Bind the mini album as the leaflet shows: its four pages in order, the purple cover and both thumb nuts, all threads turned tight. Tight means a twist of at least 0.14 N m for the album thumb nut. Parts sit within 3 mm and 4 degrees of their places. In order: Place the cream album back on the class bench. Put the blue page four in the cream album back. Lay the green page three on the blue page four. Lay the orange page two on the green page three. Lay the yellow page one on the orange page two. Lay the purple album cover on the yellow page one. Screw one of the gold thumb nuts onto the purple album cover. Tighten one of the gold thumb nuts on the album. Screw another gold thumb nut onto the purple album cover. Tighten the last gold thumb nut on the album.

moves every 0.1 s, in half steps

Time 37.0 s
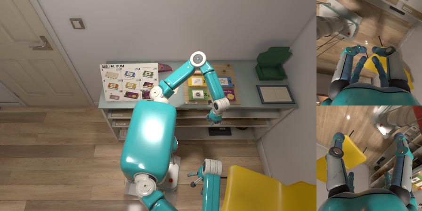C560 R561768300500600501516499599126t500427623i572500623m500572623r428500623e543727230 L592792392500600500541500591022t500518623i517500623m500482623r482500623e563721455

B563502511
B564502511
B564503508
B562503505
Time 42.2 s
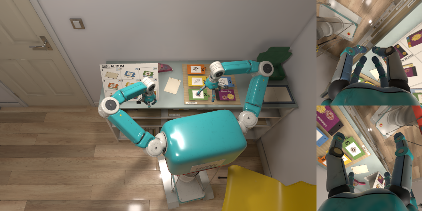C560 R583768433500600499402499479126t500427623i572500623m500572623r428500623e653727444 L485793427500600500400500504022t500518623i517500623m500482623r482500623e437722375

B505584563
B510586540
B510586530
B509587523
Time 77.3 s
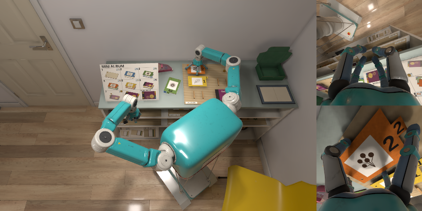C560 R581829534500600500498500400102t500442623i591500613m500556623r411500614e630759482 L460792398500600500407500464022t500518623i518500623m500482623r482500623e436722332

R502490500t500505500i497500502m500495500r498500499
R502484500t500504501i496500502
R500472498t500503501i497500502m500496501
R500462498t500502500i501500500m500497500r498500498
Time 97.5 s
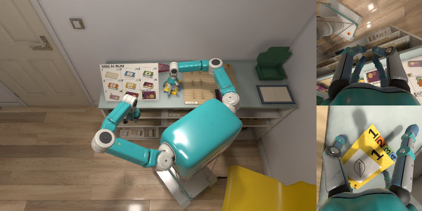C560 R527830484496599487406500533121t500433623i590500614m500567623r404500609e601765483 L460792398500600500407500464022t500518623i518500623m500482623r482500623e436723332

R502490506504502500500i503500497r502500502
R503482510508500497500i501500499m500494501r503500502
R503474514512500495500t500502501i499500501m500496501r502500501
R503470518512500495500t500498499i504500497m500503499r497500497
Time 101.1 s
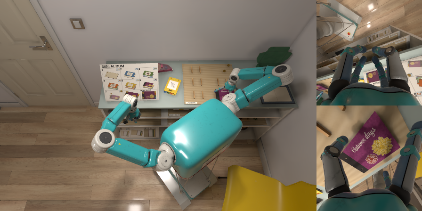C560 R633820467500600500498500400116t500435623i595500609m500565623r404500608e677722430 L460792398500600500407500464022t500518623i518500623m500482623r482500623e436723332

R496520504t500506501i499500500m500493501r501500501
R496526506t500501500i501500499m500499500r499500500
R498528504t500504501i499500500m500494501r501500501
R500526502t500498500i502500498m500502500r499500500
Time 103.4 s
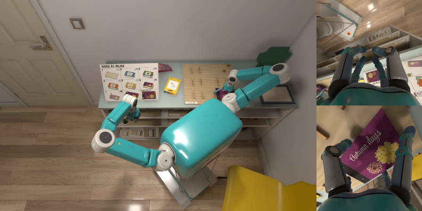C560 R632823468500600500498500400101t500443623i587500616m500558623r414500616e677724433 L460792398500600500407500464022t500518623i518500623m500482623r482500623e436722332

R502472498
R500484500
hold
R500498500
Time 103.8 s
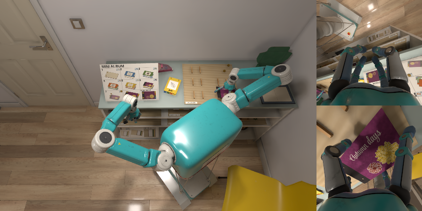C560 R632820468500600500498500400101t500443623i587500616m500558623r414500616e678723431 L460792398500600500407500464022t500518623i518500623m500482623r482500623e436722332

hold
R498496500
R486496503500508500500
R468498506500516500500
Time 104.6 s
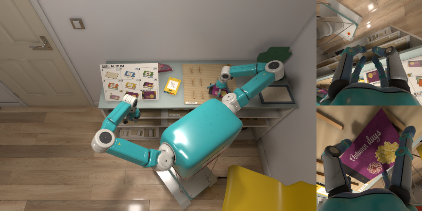C560 R615820472500600500468500405101t500443623i587500616m500558623r414500616e674731447 L460792398500600500407500464022t500518623i518500623m500482623r482500623e436722332

R402496525502554500500
R402496525502554502500
R401498523502554502500
R399498523500554500500e423540574
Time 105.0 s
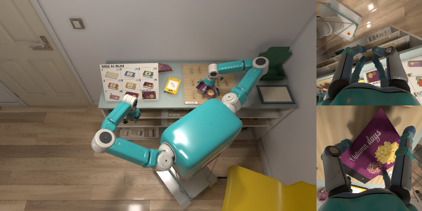C560 R593819477500600500433500425101t500443623i587500616m500558623r414500616e661743465 L460792398500600500407500464022t500518623i518500623m500482623r482500623e436722332

R400498525500552500500
R402498525502552500500
R401498523502554502500
R401498523502554502500
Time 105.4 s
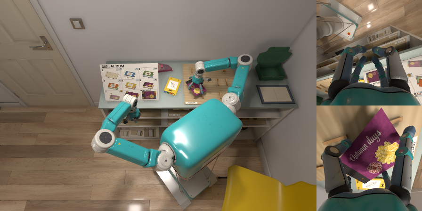C560 R571819483500600500410500457101t500443623i587500616m500558623r414500616e642750478 L460792398500600500407500464022t500518623i518500623m500482623r482500623e436723332

R401498523502552502500
R401500523502552502500
R401504523500554500500
R401506523500552500500
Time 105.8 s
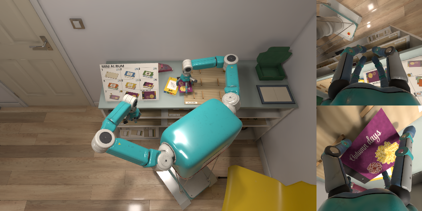C560 R549820488500600500400500496101t500443623i587500616m500558623r414500616e621756484 L460792398500600500407500464022t500518623i518500623m500482623r482500623e436723332

R407506523502550502500
R415506520502546502500
R437504515502534502500
R459502509502522500500e456500495
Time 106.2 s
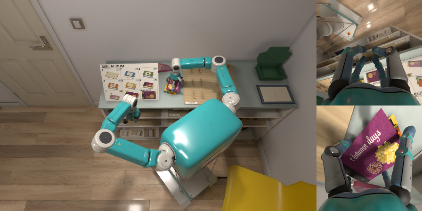C560 R531822492500600500404500529101t500443623i587500616m500558623r414500616e603760484 L460793398500600500407500464022t500518623i518500623m500482623r482500623e436723332

R482500503500512500500
hold
hold
R502496500
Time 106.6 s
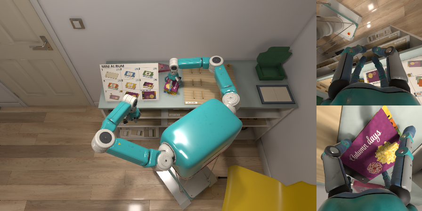C560 R529822493500600500406500534101t500443623i587500616m500558623r414500616e600760484 L460792398500600500407500464022t500518623i518500623m500482623r482500623e436723332

hold
R502500500
R502506500
R502512500
R502516500
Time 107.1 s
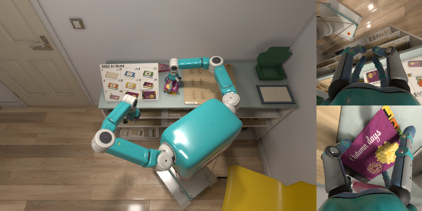C560 R529824493500600500406500534101t500443623i587500616m500558623r414500616e600761484 L460792398500600500407500464022t500518623i518500623m500482623r482500623e436723332

R502518500
R502518500
R500516500
R500512500
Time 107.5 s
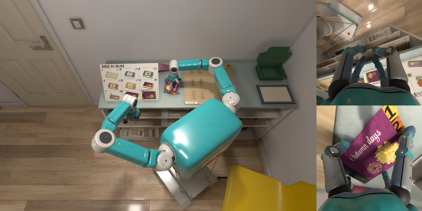C560 R529828494500600500406500534101t500443623i587500616m500558623r414500616e600763484 L460792398500600500407500464022t500518623i518500623m500482623r482500623e436723332

R502508498
R502504498
hold
hold
hold
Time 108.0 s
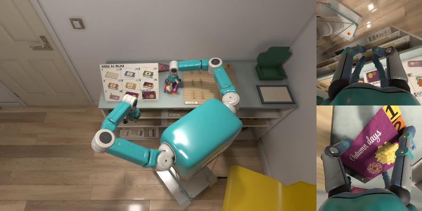C560 R529830494500600500406500534101t500443623i587500616m500557623r414500616e600764483 L460792398500600500407500464022t500518623i518500623m500482623r482500623e436723332

R500500500
R500502500t500503500i503500498m500496500
Rt500501500i501500499m500499500
R502500498t500499500i501500500m500501500
Rt500498500m500502500
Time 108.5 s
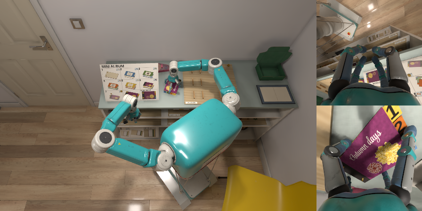C560 R529831494500600500406500534103t500442623i588500615m500558623r414500616e600764483 L460793398500600500407500464022t500518623i518500623m500482623r482500623e436723332

Rt500497500i499500501m500503500
Rt500496500i499500501m500504500
Rt500494500i504500497m500506500r495500497
Ri505500496r493500495
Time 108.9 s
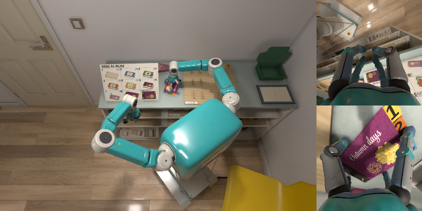C560 R529831494500600500406500534111t500438623i587500616m500562623r413500615e600764483 L460792398500600500407500464022t500518623i518500623m500482623r482500623e436723332

Rr492500494
Ri504500497
Rr496500497
hold
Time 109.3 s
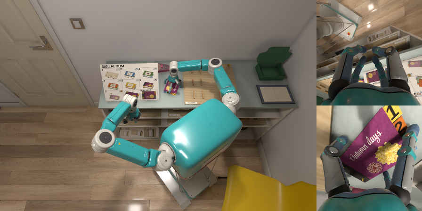C560 R529831494500600500406500534117t500435623i591500613m500565623r405500610e600764483 L460792398500600500407500464022t500518623i518500623m500482623r482500623e436723332

Ri503500497
Ri503500497
Ri503500497
Ri502500498
Ri502500498
hold
R500488500
R500476498
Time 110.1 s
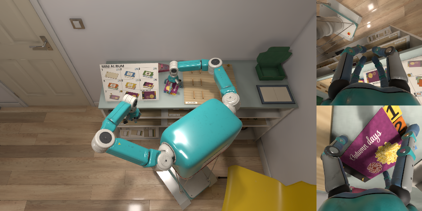C560 R529830494500600500406500534117t500435623i590500614m500565623r404500609e600764483 L460793398500600500407500464022t500518623i518500623m500482623r482500623e436723332

R502462498
R502454500
R500460500
R500472498
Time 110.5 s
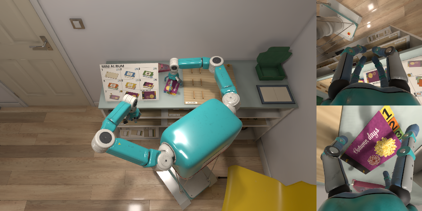C560 R529822494500600500406500534117t500435623i590500614m500565623r404500609e601760484 L460792398500600500407500464022t500518623i518500623m500482623r482500623e436723332

R500484498
hold
hold
Ri507500494
Rt500499500i504500496m500502500r503500502
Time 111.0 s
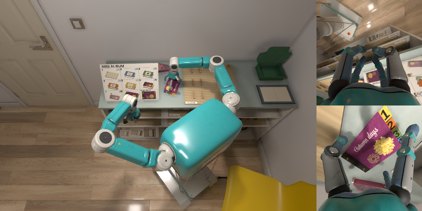C560 R529821494500600500406500533117t500435623i591500613m500565623r404500609e601759484 L460793398500600500407500464022t500518623i518500623m500482623r482500623e436723332

Rt500496501i496500503m500504500r510500508
Rt500494501i485500510m500506500r518500512
Rt500494500i482500510m500505500r520500512
Ri486500507
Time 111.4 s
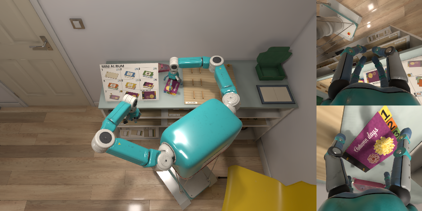C560 R529821494500600500406500533126t500429624i579500621m500571623r419500619e601759484 L460792398500600500407500464022t500518623i518500623m500482623r482500623e436723332

Ri493500502
Ri499500499
Ri502500498
Ri504500497
Ri504500497 L500496498
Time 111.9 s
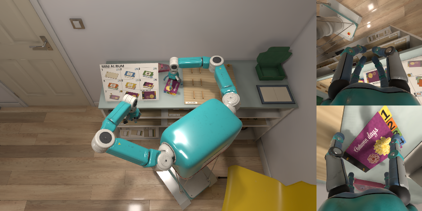C560 R529821494500600500406500533126t500427623i569500626m500572623r427500623e601759484 L460792398500600500407500464022t500518623i518500623m500482623r482500623e436723332

Ri504500497 L498496498
Ri504500497 L496494496500498502500
Ri504500497 L494494494500496504500e504488494
Ri504500497 L489492493500496504500e505484492
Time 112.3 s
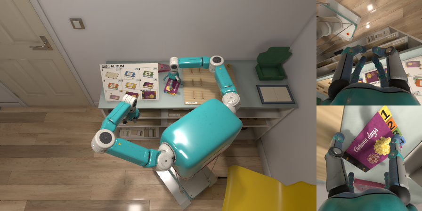C560 R529821494500600500406500533126t500427623i568500626m500572623r427500623e601759484 L459792397499600500408499462022t500518623i518500623m500482623r482500623e436722331

Ri504500497 L487488493502496504500e505486490
Ri504500497 L483488491502494504500e505488486
Ri504500497 L481488489500492506500e505486486
Ri504500497 L479484487502492506500e507484483
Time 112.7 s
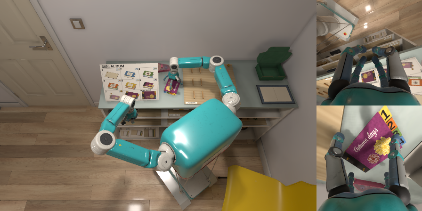C560 R529821494500600500406500533126t500427623i568500626m500572623r427500623e601759484 L455790395495600501410496457022t500518623i518500623m500482623r482500623e437719329

Ri504500497 L475482488503492508500e509480479
Ri504500497 L473482484503490508500e511480479
Ri505500497 L473480484503488508500e510480475
Ri505500497 L471478482504486506500e510482473
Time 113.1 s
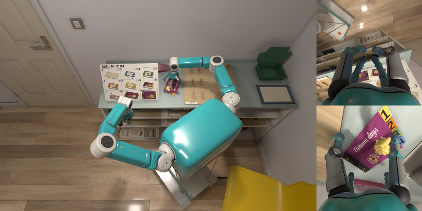C560 R529821494500600500406500533126t500427623i568500626m500572623r427500623e601759484 L449786392490599503414493450022t500518623i518500623m500482623r482500623e439714324

Ri505500497 L468476478504486506500e512482469
Ri504500497 L468476478506486506500e512482467
Ri504500497 L468476476506484506500e513482465
Ri504500497 L468474476506482506500e513484463
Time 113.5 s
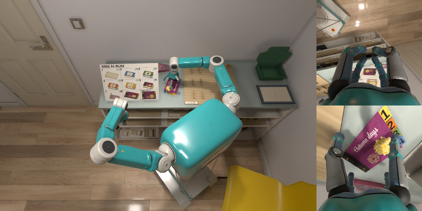C560 R529821494500600500406500533126t500427623i568500626m500572623r427500623e601759484 L441781388486599506420492440022t500518623i518500623m500482623r482500623e442710316

Ri504500497 L468474474508482503500e513488461
Ri505500497 L468476472510482503500e513490457
Ri505500497 L470476470510482501500e511494457
Ri505500497 L474478472512482499500e511498457
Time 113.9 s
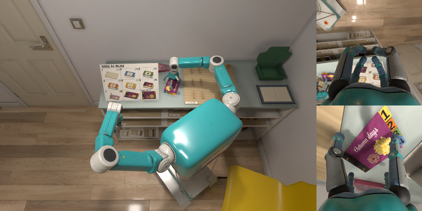C560 R529821494500600500406500533126t500427623i568500626m500572623r427500623e601759484 L435777383484598511428496431022t500518623i518500623m500482623r482500623e444709307

Ri504500497 L474480474512480499500e509502455
Ri504500497 L476482474514480497500e509506455
Ri504500497 L478484474514482495500e509508455
Ri504500497 L482488475514484493500e505512458
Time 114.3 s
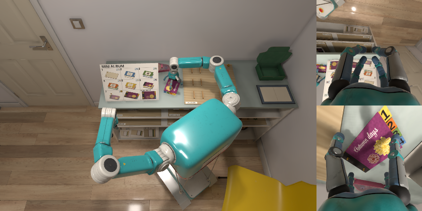C560 R529821494500600500406500533126t500427623i568500626m500572623r427500623e601759484 L429774377485597520440507420022t500518623i518500623m500482623r482500623e446710297

R502496500i504500497 L486490479515484491500e503516460
Ri505500497 L491494483517484491500e501520462
Ri505500497 L493496486517486489500e499524464
Ri505500497 L497500492515488487500e496526470
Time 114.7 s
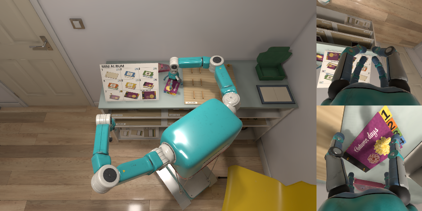C560 R529821494500600500406500533126t500427623i568500626m500572623r427500623e601759484 L428773374491595531450522416022t500518623i518500623m500482623r482500623e446714288

Ri504500497 L502502496515490485500e492528475
Ri504500497 L506504500515490485500e490530477
Ri504500497 L508502503513492487500e489530481
Ri504500497 L510502503511496487500e489530485
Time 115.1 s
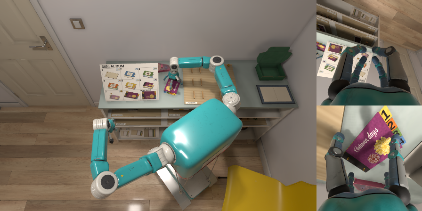C560 R529820494500600500406500533126t500427623i568500626m500572623r427500623e601759484 L429774375498592539458535416022t500518623i518500623m500482623r482500623e444721283

Ri504500497 L510498499505498492500e491526489
Ri505500497 L508494493502498496500e493520492
Ri505500497 L507492491498498498500e493518492
Ri505500497 L507490491496498500500e492516497
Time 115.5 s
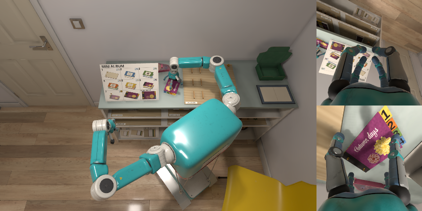C560 R529821494500600500406500533126t500427623i568500626m500572623r427500623e601759484 L431773374501591541461538416022t500518623i518500623m500482623r482500623e443725281

Ri504500497 L508492493e492516499
Ri504500497 L510492493496500500500e492514499
Ri504500497 L510490493e490514503
Ri504500497 L510490495496502502500
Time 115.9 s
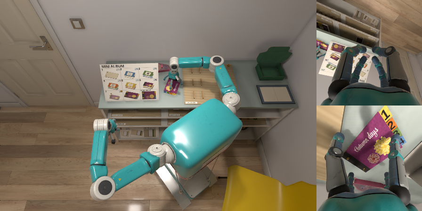C560 R529820494500600500406500533126t500427623i568500626m500572623r427500623e601759484 L432772373501592538461535415022t500518623i518500623m500482623r482500623e441729281

Ri505500497 L510490499494504504500
Ri505500497 L509488507495512512500
Ri505500497 L506478526496532528500
Ri504500497 L506464554500562552500e464508553
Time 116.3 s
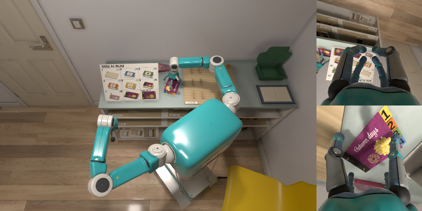C560 R529820494500600500406500533126t500427623i568500626m500572623r427500623e601759484 L434770375495593535447527420022t500518623i518500623m500482623r482500623e437730285

Ri504500497 L514456579503578564500e459500573
Ri504500497 L531462598505578562500e458494587
Ri504500497 L553492598505560536500e465492591
Ri504500497 L571524589505544508500e474492584
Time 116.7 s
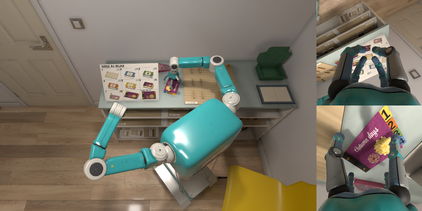C560 R529821494500600500406500534126t500427623i568500626m500572623r427500623e601759484 L440764395480587545409500459022t500518623i518500623m500482623r482500623e429730302

Ri504500497 L584544576503532492500e482492580
Ri505500497 L589554562501522484500e487494575
Ri505500497 L586554548499518480500e495492573
Ri505500497 L581552536497516480500e499488564
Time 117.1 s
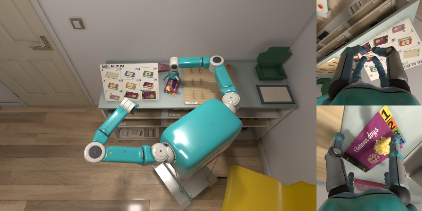C560 R529821494500600500406500533126t500427623i568500626m500572623r427500623e601759484 L461777410500588547403511479022t500518623i518500623m500482623r482500623e426728319

Ri504500497 L576548527495514482500e502488560
Ri504500497 L569546517493512486500e506488558
Ri504500497 L563544511493510488500e508488554
Ri504500497 L555538506493508488500e509488547
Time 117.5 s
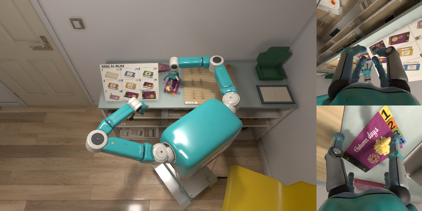C560 R529820494500600500406500533126t500427623i568500626m500572623r427500623e601759484 L476787414512590541403519486022t500518623i518500623m500482623r482500623e427725332

Ri505500497 L548532502493508490500e509490541
Ri505500497 L540530499493506492500e509492535
Ri505500497 L534526498496504494500e510490531
Ri504500497 L528522496496504496500e510492527
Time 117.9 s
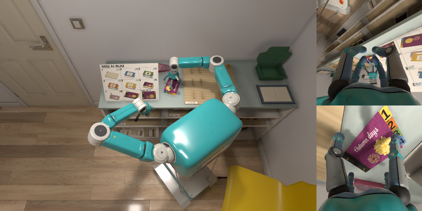C560 R529821494500600500406500533126t500427623i568500626m500572623r427500623e601759484 L484794414518591537403524489022t500518623i518500623m500482623r482500623e430723340

Ri504500497 L524518496496504496500e508494524
Ri504500497 L518514497496502496500e507496520
Ri504500497 L512508497e505496512
Ri504500497 L508504495e505498508
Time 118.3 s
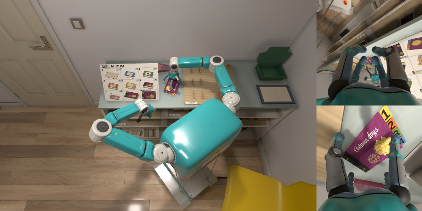C560 R529821494500600500406500533126t500427623i568500626m500572623r427500623e601759484 L487797413521592534404525490022t500518623i518500623m500482623r482500623e431721344

Ri505500497 L506500498500502500500
Ri505500497
Ri505500497
Ri504500497
Ri504500497
R510496501500496500500t500503501i501500498m500496501r504500501 L504498504t500498499i497500499m500503499r502500499
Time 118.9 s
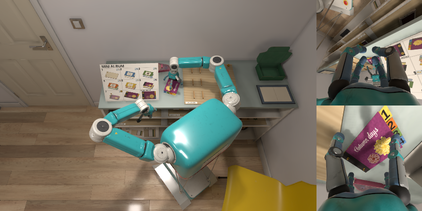C560 R529821494500600500406500533126t500427623i568500626m500572623r427500623e601759484 L487798413521592534404525491022t500518623i518500623m500482623r482500623e431721345

R525496506500492500500t500505501i498500499m500493502r507500502 L511502513502500498500t500493497i490500495m500510495r509500496
R549496514500482500500t500505500i499500497m500495500r505500500 L524506528504500498500t500496500i495500500m500505500r504500500
R574494523500472500500 L537510545506500496500t500497501i498500501
R594494529500464500500t500503499m500498499r502500499e588484500 L548514559508500495500t500502502i504500502m500496502r497500502
